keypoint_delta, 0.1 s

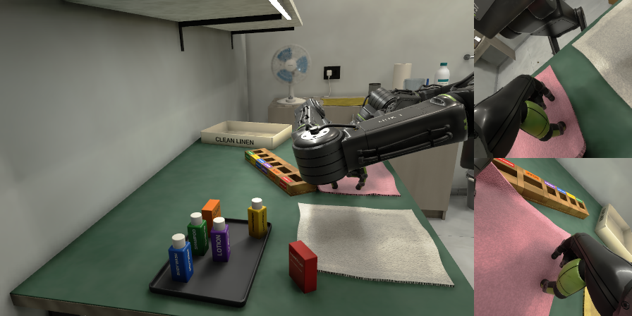R 330 366 1011, -1 100 0, -97 -1 24, 28, tips 15 17 124, 15 77 125, 6 43 74, -10 40 66, -22 39 60. L 282 366 818, 0 100 1, -97 0 23, 29, tips 15 -16 124, 15 -76 125, 6 -44 74, -10 -40 66, -21 -39 60. Base. Camera 382, -2 32 95, 100 5 0

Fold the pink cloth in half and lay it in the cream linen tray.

R500504500487499504517500496t500505500i500495500m500500500r500500500l500500500 L500505500514499496485499503t500495500i500504501m500500500r500500500l499500500 B500500500
